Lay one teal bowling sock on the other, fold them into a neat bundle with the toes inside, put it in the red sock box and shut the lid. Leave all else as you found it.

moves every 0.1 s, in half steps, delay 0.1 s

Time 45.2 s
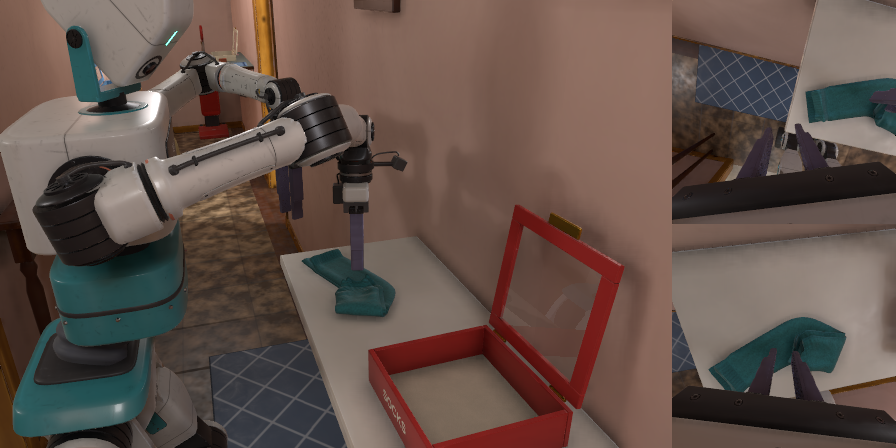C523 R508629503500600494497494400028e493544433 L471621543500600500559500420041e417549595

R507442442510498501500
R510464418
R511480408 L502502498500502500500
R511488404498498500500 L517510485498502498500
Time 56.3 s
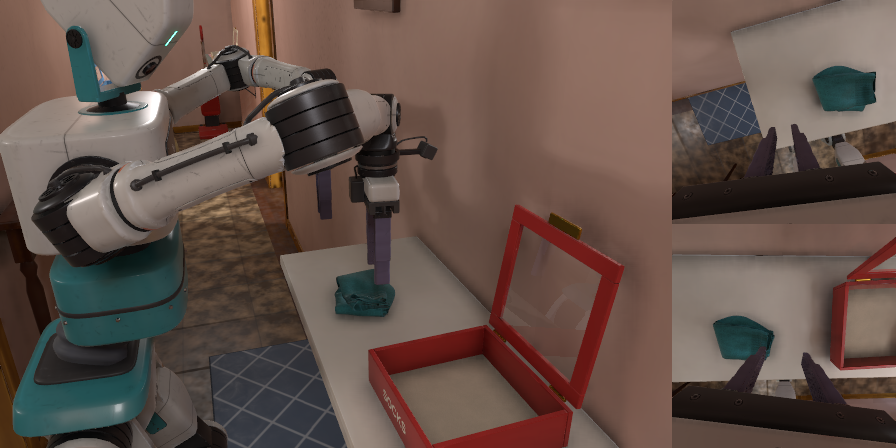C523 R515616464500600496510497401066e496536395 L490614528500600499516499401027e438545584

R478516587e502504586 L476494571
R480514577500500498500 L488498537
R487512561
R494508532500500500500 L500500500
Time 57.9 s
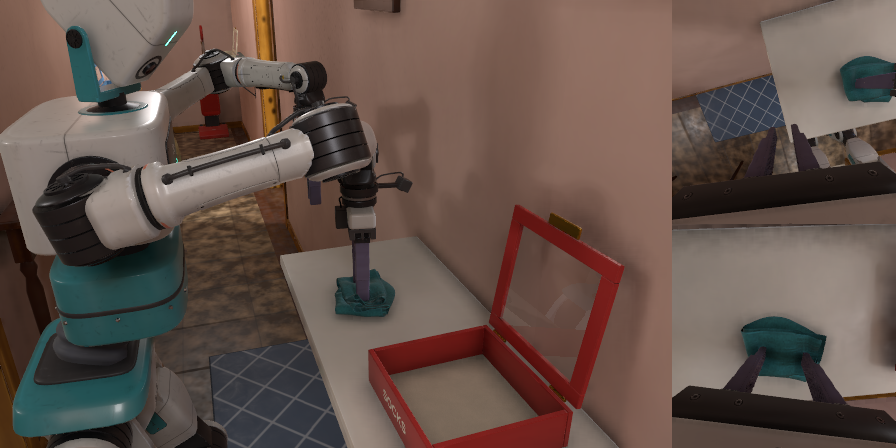C523 R508640487500600494505495400066e499548420 L485613543500600500516500401027e427548591

hold
hold
hold
R500508500500500500490
R500508500500500500490
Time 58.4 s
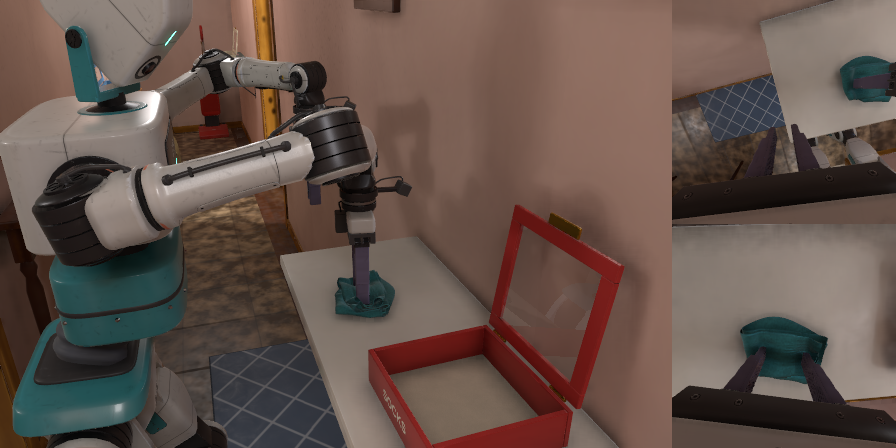C523 R508640487500600495505495400066e499548420 L485613543500600500516500401027e427548591

R500508500498500500490
R500508498498500500490
R500508496498500502490
R500508498500500502490
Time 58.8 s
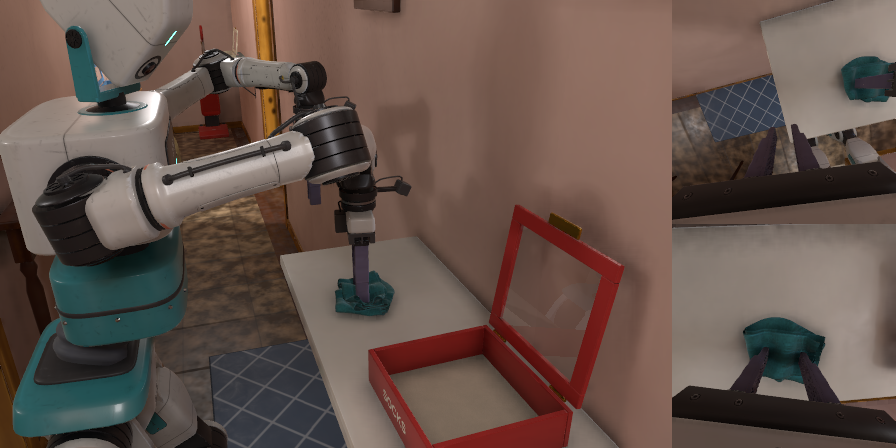C523 R508640487501600495505495400056e499548420 L485613543500600500516500401027e427548591

R500508498500500500490
R500508496498500500490
R500508496498500500490
R500508498498500502490
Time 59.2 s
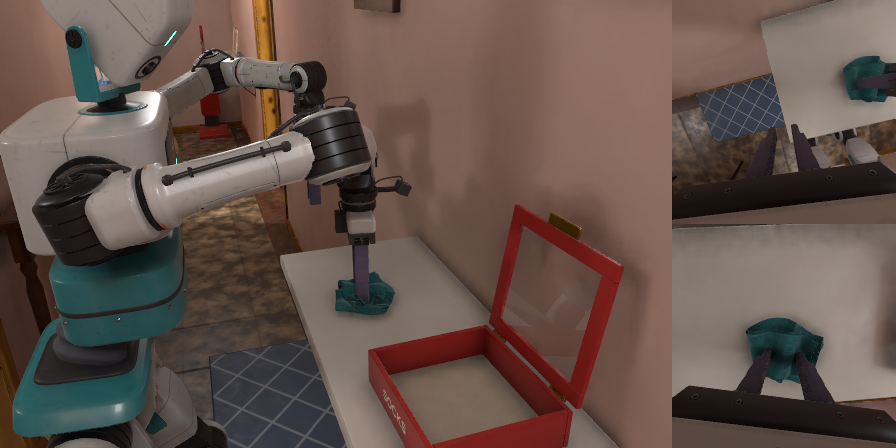C523 R509640487501600495505495400046e499548420 L485613543500600500516500401027e427548591

R500508498498500502490
R500508498500500500490
R500508496500500500490
R500508496498500500490
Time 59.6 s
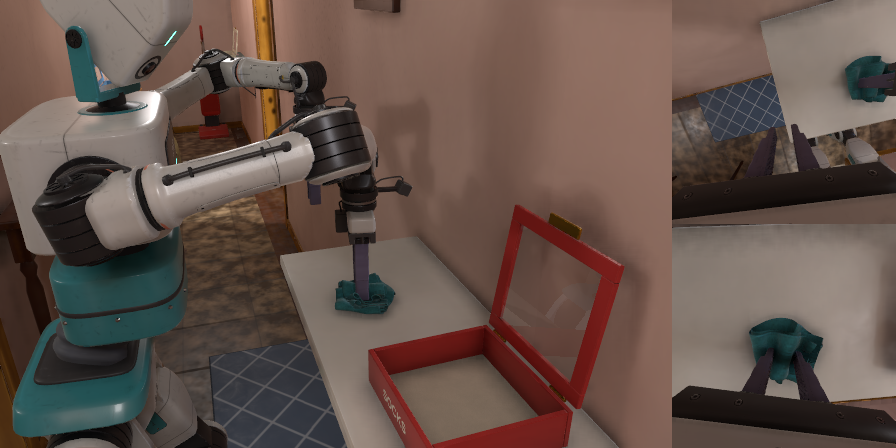C523 R509640487501600496505495400028e499548420 L485613543500600500516500401027e427548591

R498508498498500500490
R500508498500500502490
R500508498500500502490
hold
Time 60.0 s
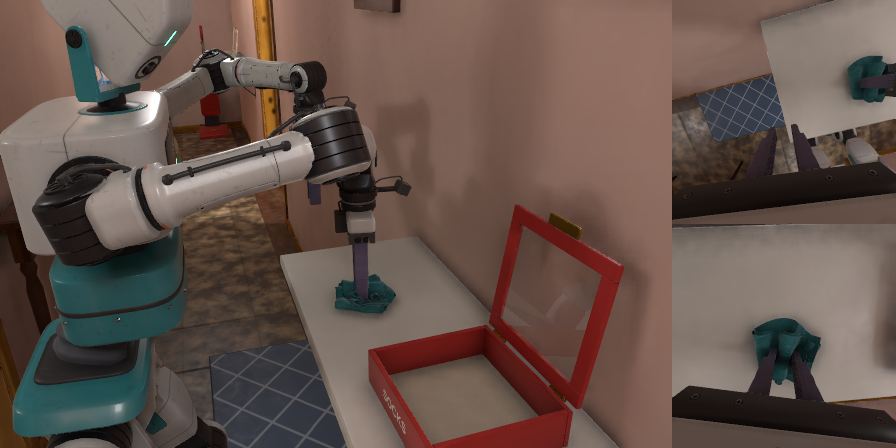C523 R509640487500600495505495400028e499548420 L485613543500600500516500401027e427548591

hold
R500510498500500500490
R500510498500500500490
R500508498498500500490
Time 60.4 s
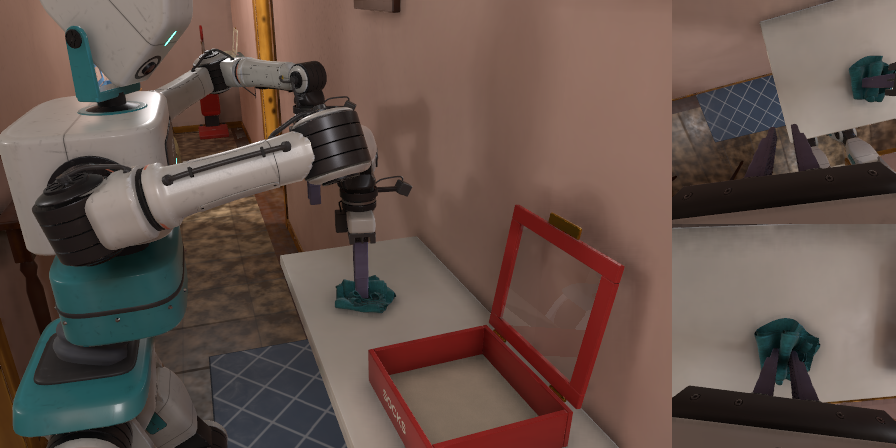C523 R509640487501600495505495400020e499548420 L485613543500600500516500401027e427548591

hold
R500508498500500502500
R500496498e498490498
R500472498500500500506
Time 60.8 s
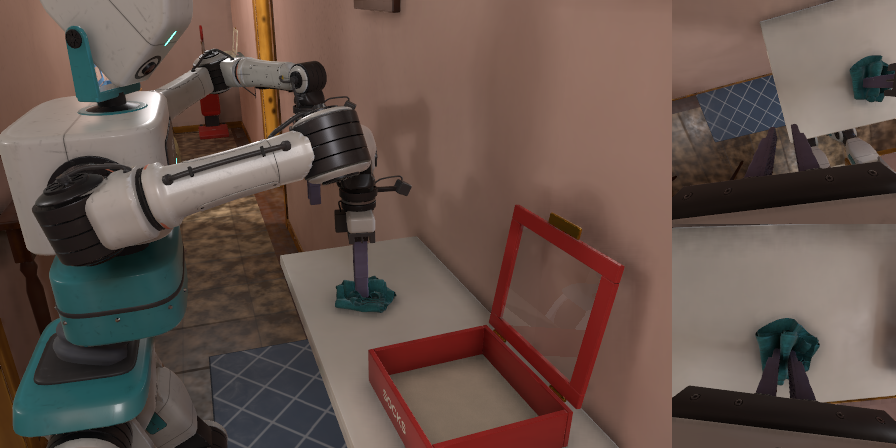C523 R509640487500600495505495400015e498547420 L485613543500600500516500401027e427548591

R500444500
R498418500
R502408492
R507410478
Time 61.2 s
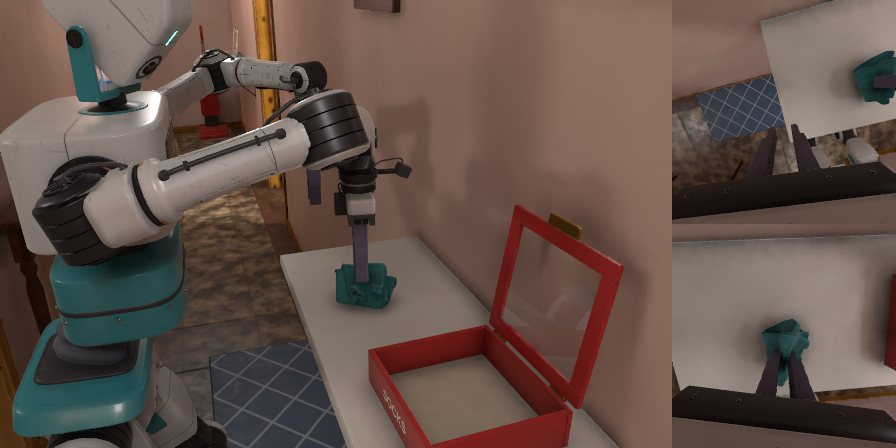C523 R509629487501600495505495400015e497542418 L485613543500600500516500401027e427548591

R516424457500498502500
R525446433500494502500
R530468415500492500500e494482422
R533488408498492500500e494492420
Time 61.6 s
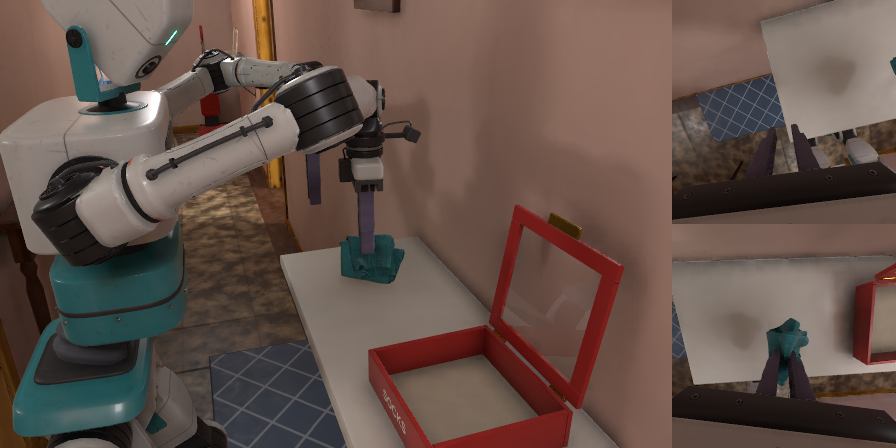C523 R513612475500600495508495400015e495534403 L485613543500600500516500401027e427548591

R535498404498492500500e494504422
R537502404498492500500e490508421 L500502500
R537502404500492500500e486510423
R535502404500492500500e484512427
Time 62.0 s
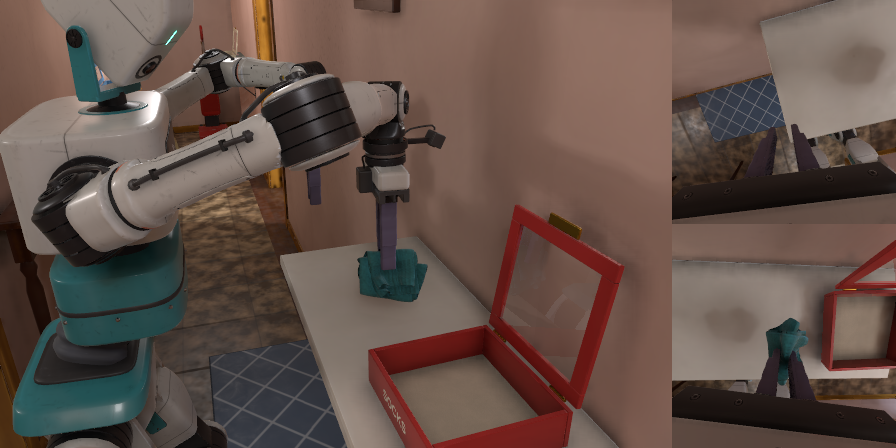C523 R520611457501600495514495401015e494535390 L485613543500600500516500401027e427548591

R535502404498492500500e481514433
R535502404498492500500e479516437
R535502404498492500500e477516441
R537500404498492500500e475514445
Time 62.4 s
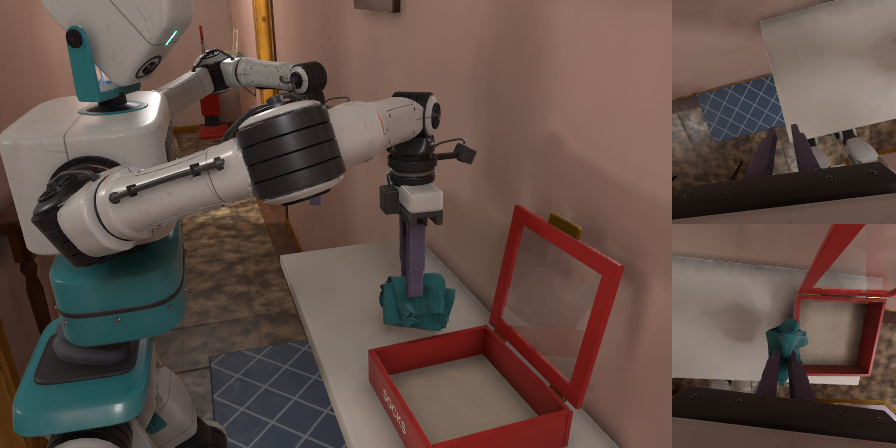C523 R529612433501600495520495402015e489539370 L485613543500600500516500401027e427548591

R537500404500492500500e474512451
R535502404500492500500e474516453
R533502408498492500500
R530502417498492500500
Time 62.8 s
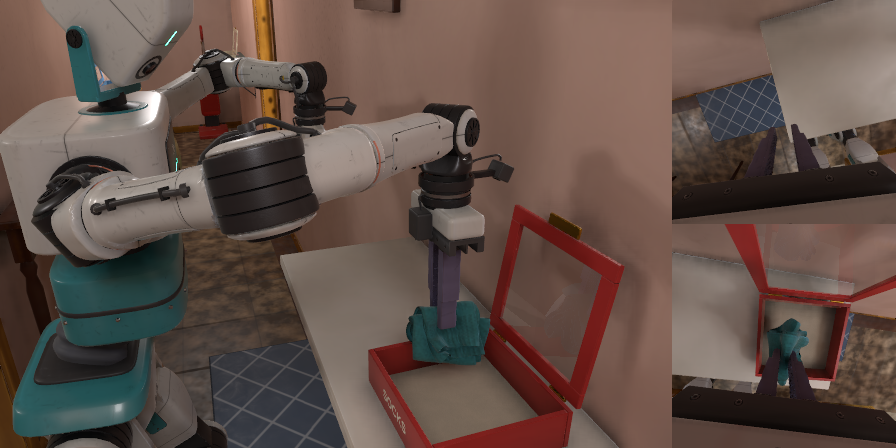C523 R537612411501600496526496404015e483542360 L485613543500600500516500401027e427548591

R523500439
R512500471
R502500494498498498500
R500500502
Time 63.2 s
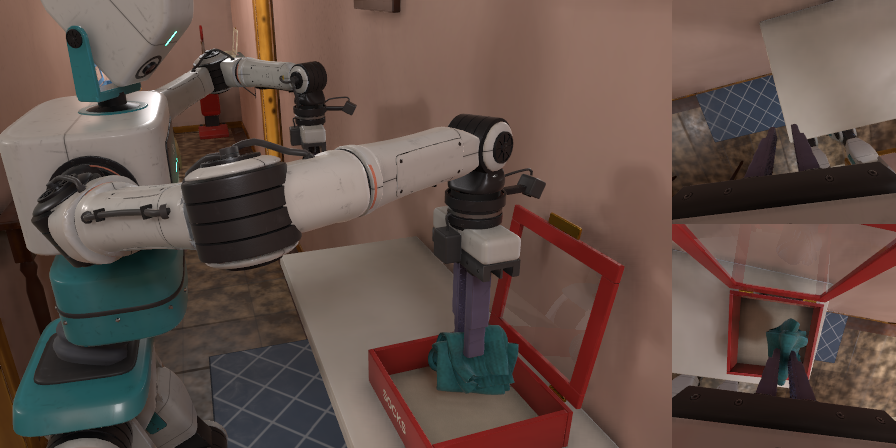C523 R541612401501600496529495404015e482544357 L485613543500600500516500401027e427548591

hold
hold
R500500500
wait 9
R500526500
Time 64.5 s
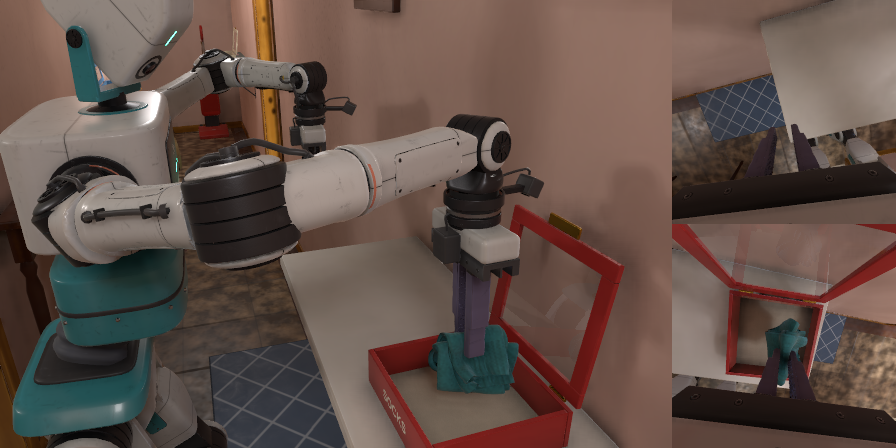C523 R541612401502600495529495405015e482544357 L485613543500600500516500401027e427548591

R498554500
R498574498
R500578500e506520500
R500572500
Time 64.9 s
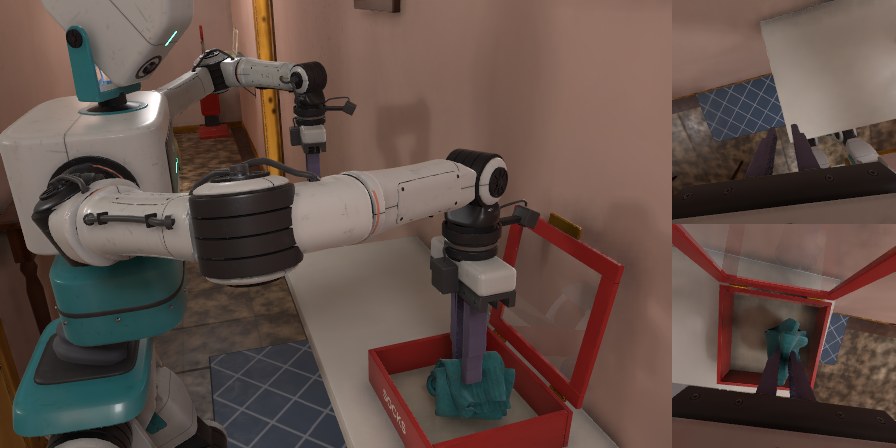C523 R541627401501600495529495405015e483549356 L485613543500600500516500401027e427548591

R500560500
R498550500
R500540500
R500524500
